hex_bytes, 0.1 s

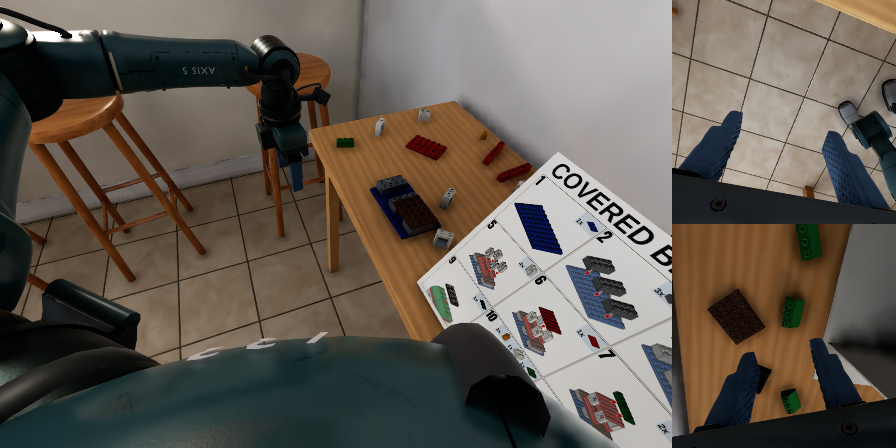R 456 327 233, -1 100 2, -76 1 -65, 44. L -92 402 467, 0 100 -1, 44 0 -90, 69. Base. Head 22 50. Camera 512, 0 77 64, 100 0 0

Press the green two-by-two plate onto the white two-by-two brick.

94F8728147F28067F09888008008008008008005E5800800800800800
